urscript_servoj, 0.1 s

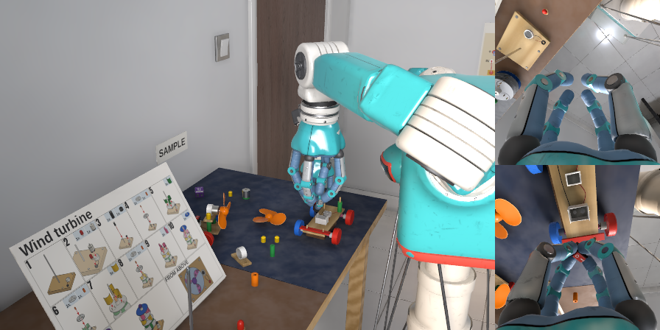R joints 77 40 -75 124 82 -88 -15, 322 -95 109, -1 1 -100, -41 91 1, 14, tips 0 -10 123, 10 0 123, 0 18 123, -12 0 122. L joints 138 101 -107 137 -56 91 -45, 268 322 327, 1 0 -100, -22 -97 0, 18, tips 0 16 123, 16 0 124, 0 -16 123, -16 0 124. Torso joints 421. Base. Camera 163 1103 689, 25 -89 -37, -96 -27 -1
servoj([1.3500, 0.6939, -1.3056, 2.1628, 1.4230, -1.5333, -0.2630]) # right
rq_move(226) # right
set_thumb([0.000, -0.010, 0.123]) # right
set_index([0.010, 0.000, 0.123]) # right
set_middle([0.000, 0.018, 0.123]) # right
set_ring([-0.012, 0.000, 0.122]) # right
servoj([2.4030, 1.7629, -1.8650, 2.3958, -0.9776, 1.5821, -0.7812]) # left
rq_move(219) # left
set_thumb([0.000, 0.016, 0.123]) # left
set_index([0.016, 0.000, 0.124]) # left
set_middle([0.000, -0.016, 0.123]) # left
set_ring([-0.016, 0.000, 0.124]) # left
set_torso([0.421])
set_base([0.000, 0.000, 0.0000])

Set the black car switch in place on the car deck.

servoj([1.3426, 0.7365, -1.3134, 2.1993, 1.4225, -1.5220, -0.4335]) # right
rq_move(255) # right
set_thumb([0.000, -0.001, 0.118]) # right
set_index([-0.003, 0.000, 0.117]) # right
set_middle([0.000, 0.005, 0.117]) # right
set_ring([-0.001, 0.000, 0.117]) # right
rq_move(218) # left
set_base([0.000, 0.000, -0.0001])
